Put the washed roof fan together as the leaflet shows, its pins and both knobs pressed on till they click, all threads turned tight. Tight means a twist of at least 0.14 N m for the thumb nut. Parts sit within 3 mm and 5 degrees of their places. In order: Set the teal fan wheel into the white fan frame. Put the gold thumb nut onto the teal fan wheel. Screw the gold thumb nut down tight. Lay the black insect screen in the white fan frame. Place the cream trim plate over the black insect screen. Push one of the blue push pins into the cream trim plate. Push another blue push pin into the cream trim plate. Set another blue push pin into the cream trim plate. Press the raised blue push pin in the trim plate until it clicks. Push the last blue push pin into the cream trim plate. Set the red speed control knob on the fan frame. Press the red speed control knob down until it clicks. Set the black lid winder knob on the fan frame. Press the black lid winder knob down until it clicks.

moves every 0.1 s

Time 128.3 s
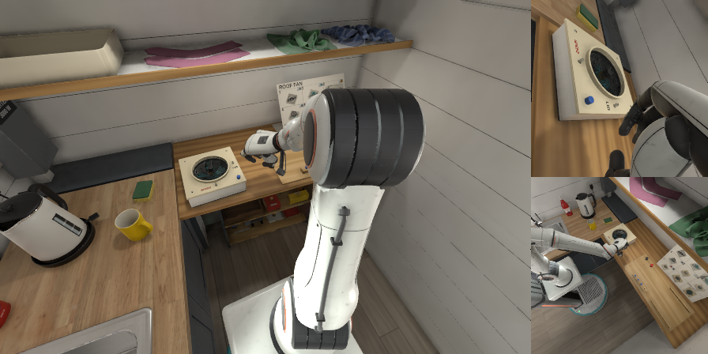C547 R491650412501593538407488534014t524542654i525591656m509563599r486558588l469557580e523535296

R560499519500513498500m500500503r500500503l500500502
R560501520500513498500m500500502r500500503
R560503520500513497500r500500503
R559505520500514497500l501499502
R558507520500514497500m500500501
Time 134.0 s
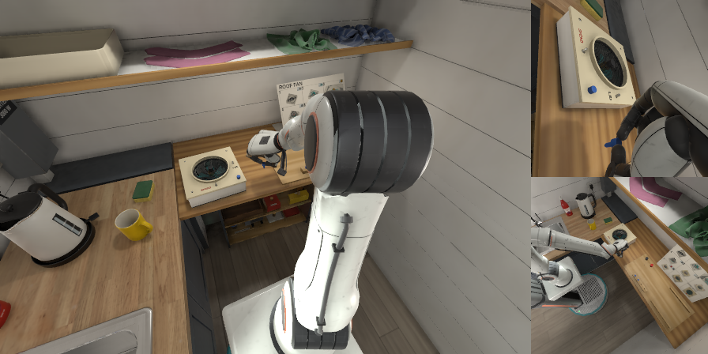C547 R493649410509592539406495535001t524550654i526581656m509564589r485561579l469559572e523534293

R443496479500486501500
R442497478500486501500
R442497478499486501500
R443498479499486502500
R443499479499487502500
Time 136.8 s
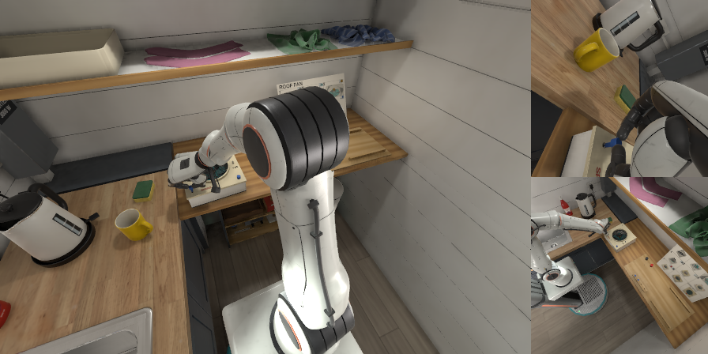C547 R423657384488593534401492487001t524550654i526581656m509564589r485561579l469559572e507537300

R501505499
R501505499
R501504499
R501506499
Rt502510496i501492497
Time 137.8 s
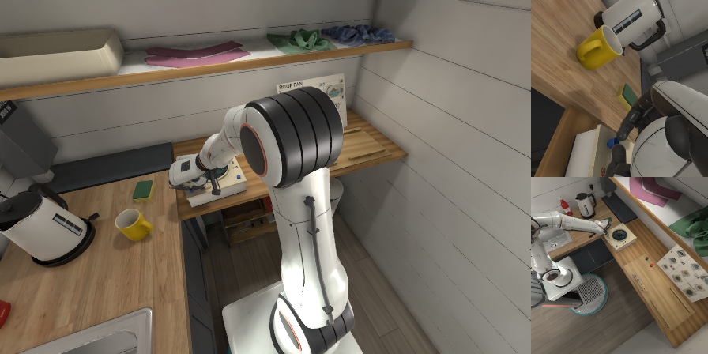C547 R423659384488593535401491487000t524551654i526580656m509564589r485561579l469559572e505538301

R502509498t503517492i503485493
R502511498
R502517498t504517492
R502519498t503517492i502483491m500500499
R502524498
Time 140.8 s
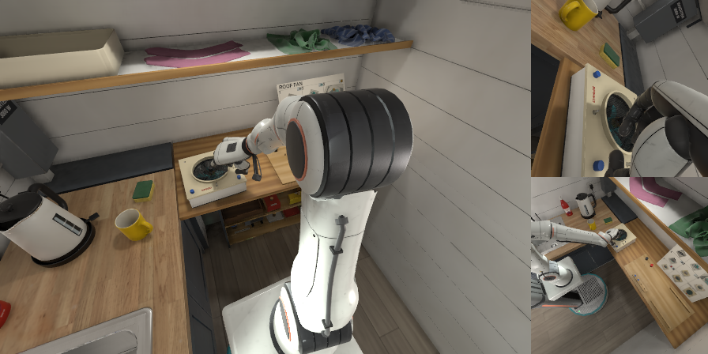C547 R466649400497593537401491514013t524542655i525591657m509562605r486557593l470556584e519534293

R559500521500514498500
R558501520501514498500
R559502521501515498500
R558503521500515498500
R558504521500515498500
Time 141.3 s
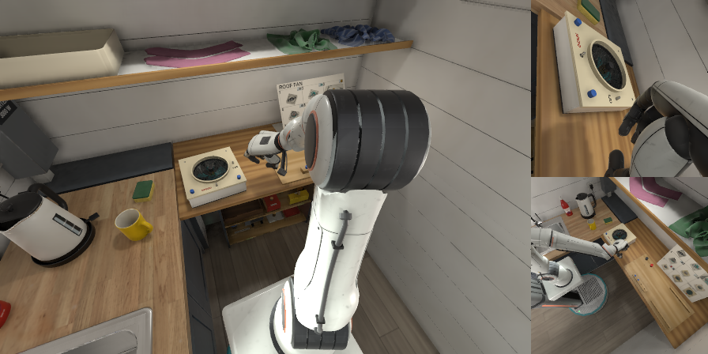C547 R498650412507593536409492540013t524542655i525591657m509562605r486557594l470556584e523534295

R558505521501514498500
R558505521501513498500
R558506521501513498500
R557507520501513498500
R556509520501512498500
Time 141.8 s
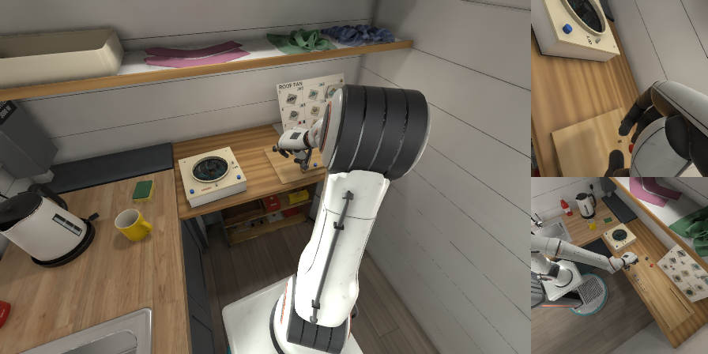C547 R529653424517593533421493561013t524542655i525591657m509562605r486557594l470556584e529537302

R557511521501511498500
R554514519501509498500
R547516517501508499500
R533517512501506499500
R519516506
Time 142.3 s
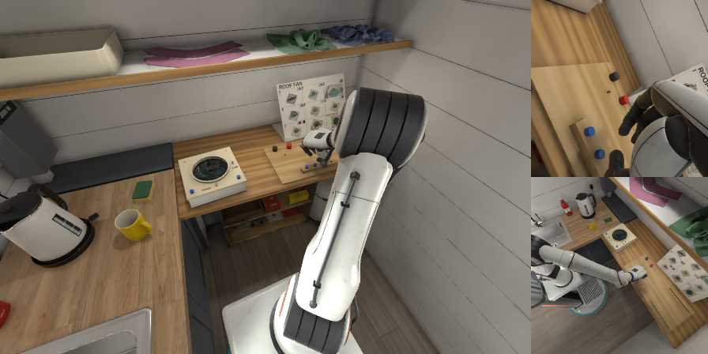C547 R555661433522593530431493572013t524542655i525591657m509562605r486557594l470556584e538543314

R508509502
R502503500500501499500
hold
hold
hold
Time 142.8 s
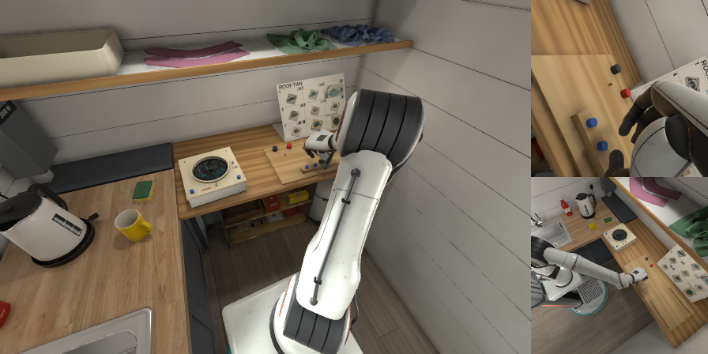C547 R558664434524592530432494573013t524542655i525591657m509562605r486557594l470556584e539545316

hold
R499499499
R498499499
hold
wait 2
R501507499t500502499i500498499
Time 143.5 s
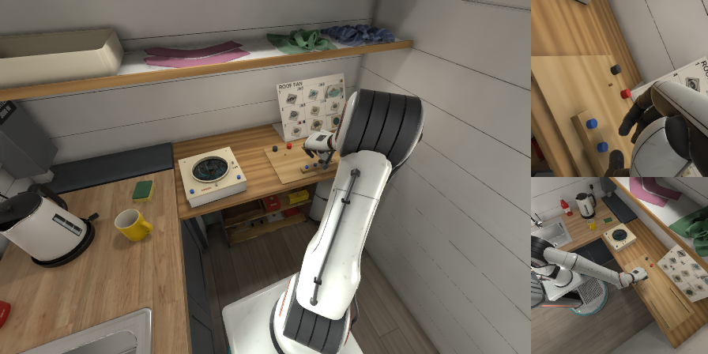C547 R557664434524592530432494573013t524542655i525591657m509562605r486557594l470556584e539544316

R502515499t501507498i501494498m500500498r500500497l500500498
R501518499t500503499i500497499m499500500r500500499l501500500
R500514499t501507498i501494498m500500497r500500497l500500498
R500508499t500498501i500502501m500500502r500500502l500500502
R500502499t500497501l500500501
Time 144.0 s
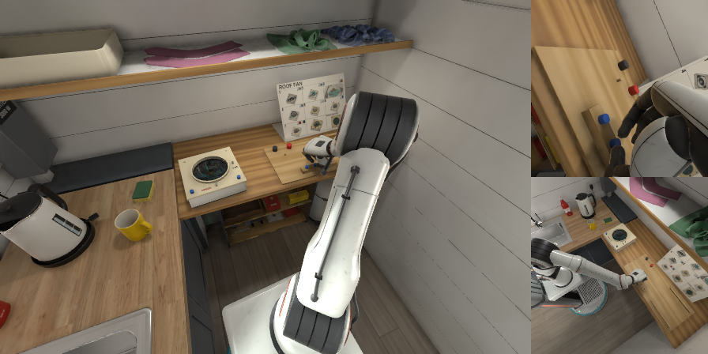C547 R558672434524593530432494573004t525548653i525586655m509561603r486557592l470556583e540547319

hold
hold
Rt500504500i500498500
Rt500506500i500496500
Ri500496500
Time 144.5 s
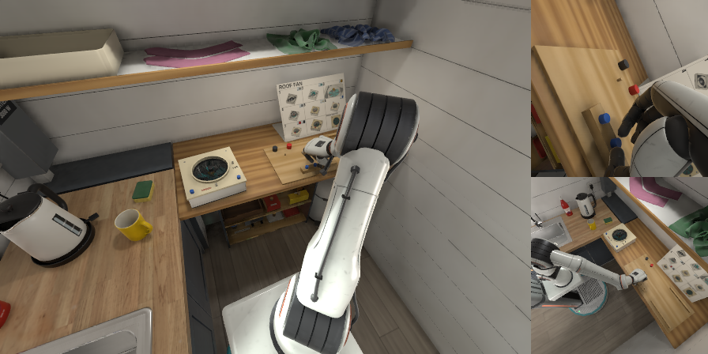C547 R558672434524592530432494573006t525547654i525587656m509561605r486557594l470556584e540547319

Rt500503500i500495500
Rt500497500i500495500
Rt500497500
Rt500500499i500499499
Rt501506498i501497498m500500497r500500497l500500498
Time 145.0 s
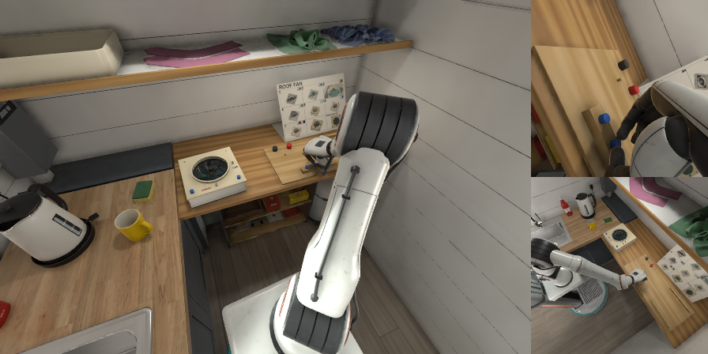C547 R558671434524592530432494573004t524547655i526582657m509561605r486557594l470556584e540547319

Rt501510496i501493496m500499495r500500496l501500496
Rt501510496i502492496r500500496l501501496
R500497499t501509497i502491496m500500495r500500496l501501496
R499488499m500500495r500500496l501501496
R497479499501499500500t501509497i501491496r500500496
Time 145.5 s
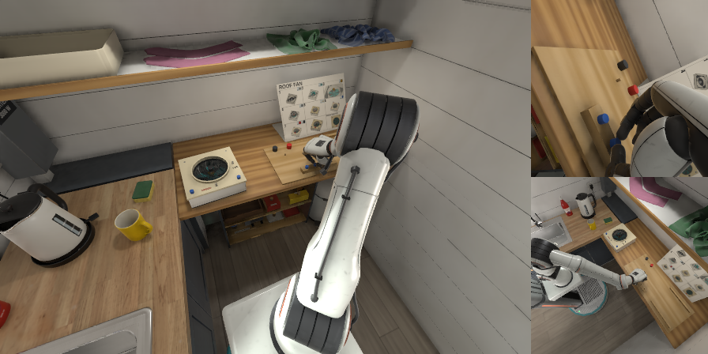C547 R558670434524592530432494573000t525550654i527581656m509561598r486557588l470557579e540546318

R486474499501498500500t501510496m500500496r500501496l500501497
R473476498500496500500i501491496m500500496r499501496l500501497
R457478498499493500500t501508497i501493497m500500496r499501496l500501497
R447481498500491500500t501505498i501495498m500502498r499502498l500501498
R442484498500490500500
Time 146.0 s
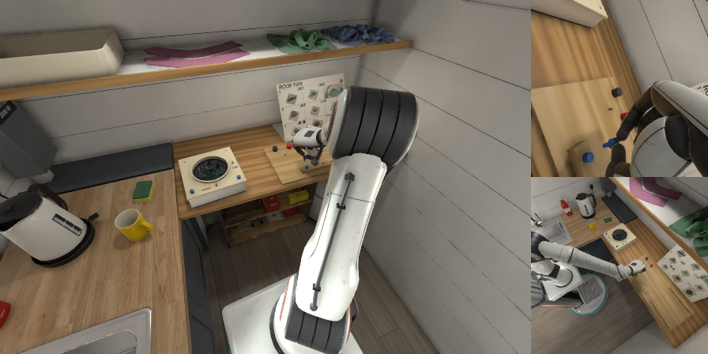C547 R541658434521592533425494566000t524551654i526580656m509561592r486558582l470558574e533541312

R440487497500488500500t501506497i501494497r500502500
R440489497500487500500t501507497i501493497
R440489497500486501500t501508497
R439490498500486501500i502492497m500500499r500501499
R440491498500485501500t501509496i502491496
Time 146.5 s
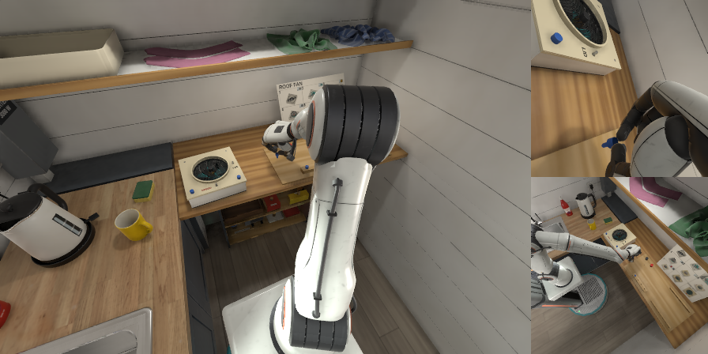C547 R508652433514592537412495547000t525552654i526580657m509563592r486560582l469559574e525540310

R439493497499484501500t501510496i502490495m500501499r500501498
R440493498500484502500
R438494498500484502500i502489494m500501498l500501499
R440494498500485501500
R438496497500484501500
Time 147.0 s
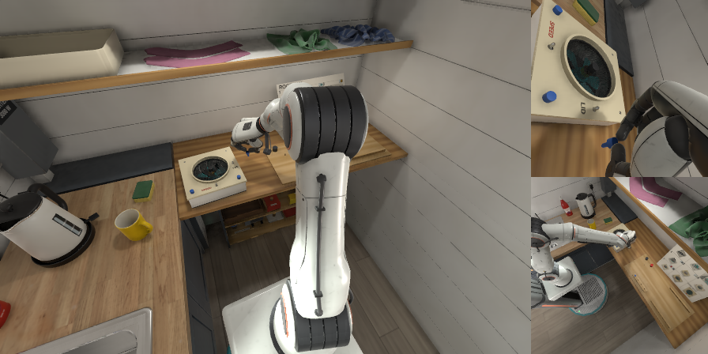C547 R474649431503592539402495520000t525552655i526580657m509564590r486561580l469559573e517542314

R440496498500484502500
R441497498500485502500
R440497498500486501500
R439498498500486501500
R440500498500487502500t501511495r499501499l500500499
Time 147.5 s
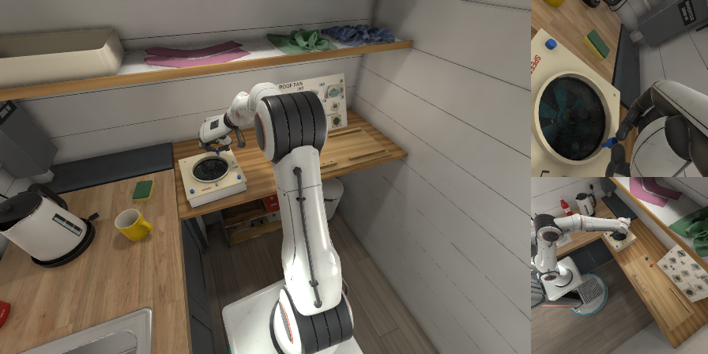C547 R440647430493592537400495492000t525552655i526580657m509564589r486561580l469560573e507549323

R441502498500488502500
R441503498501489502500
R442506498501490501500
R448509498500492501500
R464513499500494502500
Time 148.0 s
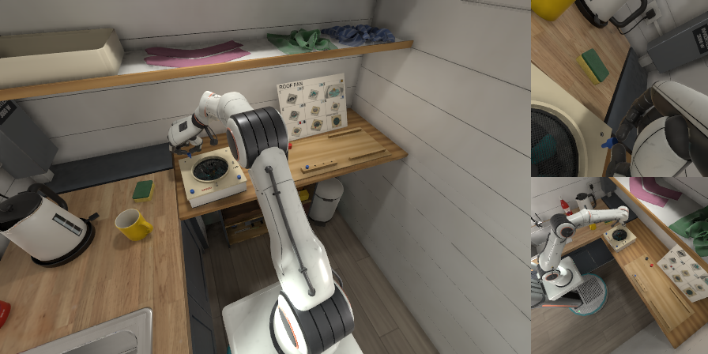C547 R409651428486593535404495473000t524552655i526580657m509564589r485561580l468560572e493561331

R479513500501496502500
R493507500
R499501500
R502499500
hold
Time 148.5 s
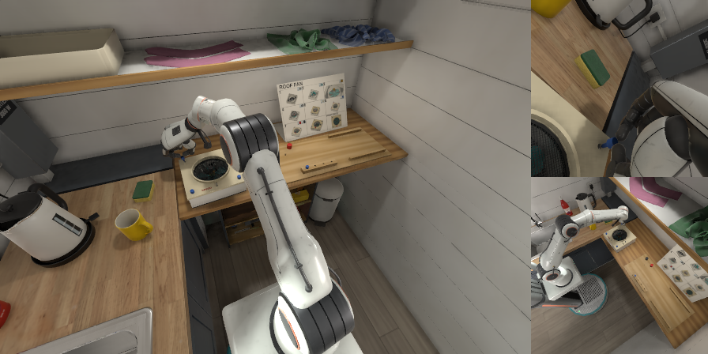C547 R403654428483592535405494470000t524552655i526580657m509564589r485561580l468560572e490565333

hold
hold
R502499500
R503499500
hold
hold
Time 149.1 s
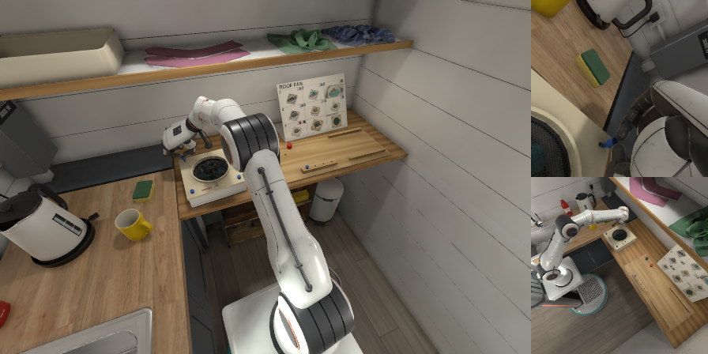C547 R403655428483592535405494470000t524552655i526580657m509564589r485561580l468560572e490565334

hold
R500499500498500500500t503511495
R499500502494500501500
R498502503491500501500
R499503502
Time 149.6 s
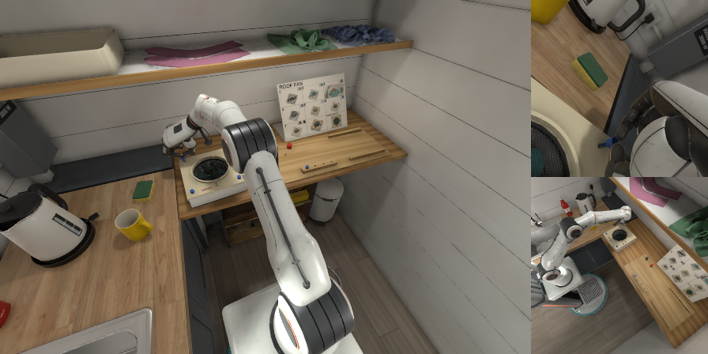C547 R402655429482595527405491470000t525552655i526580657m509564589r485561580l468560572e490570337

R500502500498500500500
R501505498
R501507499
R501499500
R501499499
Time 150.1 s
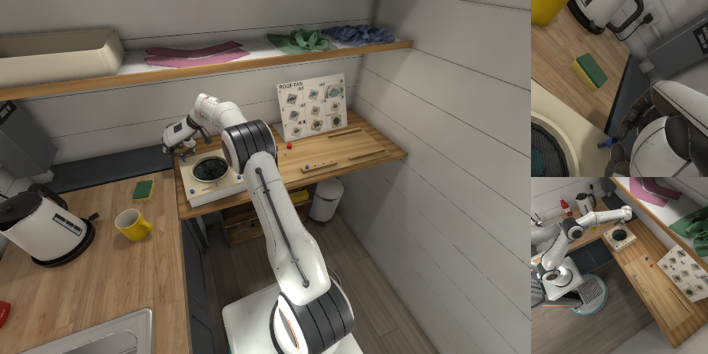C547 R402655429483595526405491470000t526552655i526580657m509564589r485561580l468560572e489571338

hold
hold
hold
hold
hold
R501498499
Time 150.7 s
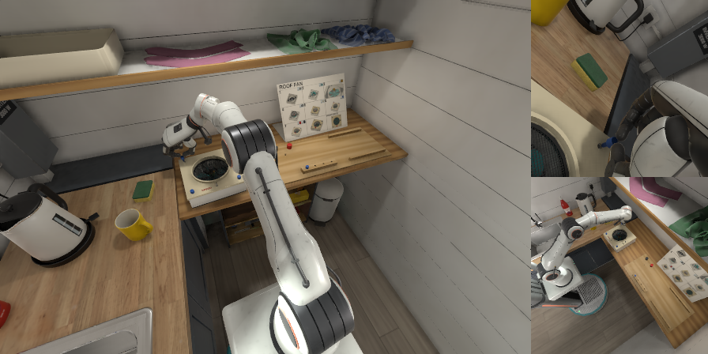C547 R402655429483595526405491470000t526552655i526580657m509564589r485561580l468560572e489571338

R501496499499500500500
R502496498498500500500
R504497498
R504499498
R503499498
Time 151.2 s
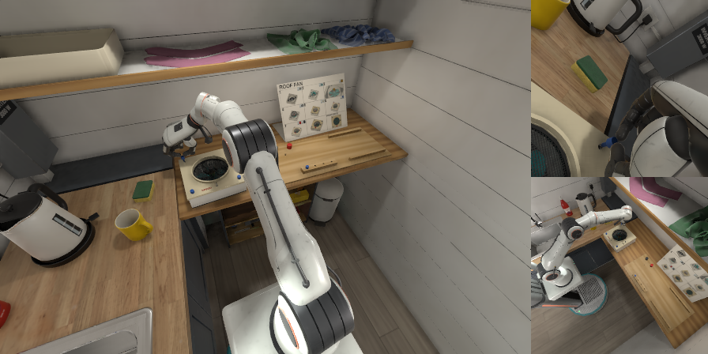C547 R403654428483595524405490470000t526552655i526580657m509564589r485561580l468560572e490571338

R502502499
R502504499
R501505499
R501504499
R501504499
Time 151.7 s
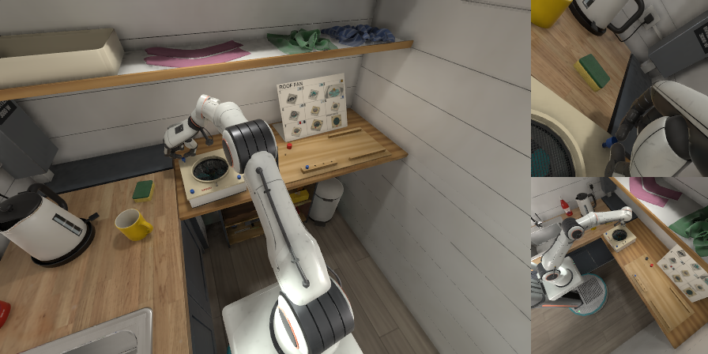C547 R403657428483595524405490470000t526552655i526580657m509564589r485561580l468560572e490571338

R501505499
R501505500
R501498499
hold
hold
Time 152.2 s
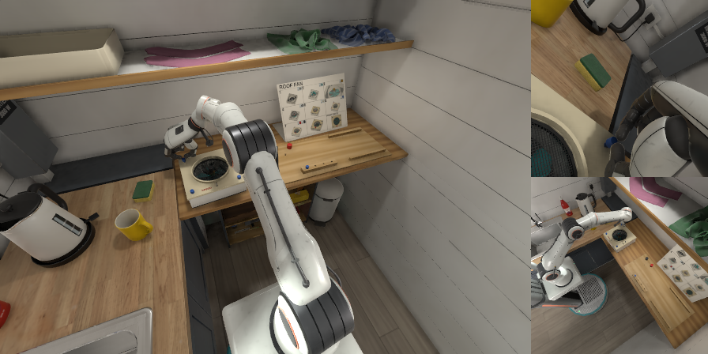C547 R403657428483596524405490470000t526552655i526580657m509564589r485561580l468560572e490571338

R501497500
hold
hold
R501497499t500507497i501492496
Rt500502499i500498499
